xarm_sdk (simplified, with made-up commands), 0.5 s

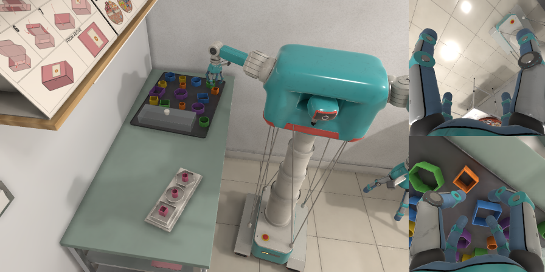R -339 -544 957, 1 0 -100, 99 -15 1, 46, tips 0 -30 123, 30 0 123, 0 30 123, -30 0 123. L 473 213 1224, 0 0 -100, 0 -100 0, 126, tips 0 73 123, 73 0 123, 0 -73 123, -73 0 123. Base. Camera 1098 -183 1929, -69 -20 -69, -29 96 1
right.set_servo_cartesian([-339.0, -544.4, 957.5, 179.4, 0.1, 81.6])
right.set_gripper_position(310)
right.move_thumb(0.0, -29.8, 122.5)
right.move_index(29.7, 0.0, 122.8)
right.move_middle(0.0, 29.6, 122.6)
right.move_ring(-30.1, 0.0, 123.0)
left.set_servo_cartesian([473.1, 213.1, 1223.6, 180.0, 0.1, 0.1])
left.set_gripper_position(850)
left.move_thumb(0.0, 72.7, 123.1)
left.move_index(72.8, 0.0, 123.1)
left.move_middle(0.0, -72.8, 123.1)
left.move_ring(-72.8, 0.0, 123.1)
base.move(0.0, 0.0, 0.0)

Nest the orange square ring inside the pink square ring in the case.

right.set_servo_cartesian([-364.9, -542.5, 931.2, 179.9, -0.2, 82.1])
right.set_gripper_position(309)
right.move_thumb(0.0, -29.2, 122.4)
right.move_index(29.5, 0.0, 122.7)
right.move_middle(0.0, 29.7, 122.5)
right.move_ring(-30.2, 0.0, 122.9)
left.set_servo_cartesian([473.3, 212.9, 1223.5, 180.0, 0.1, 0.1])
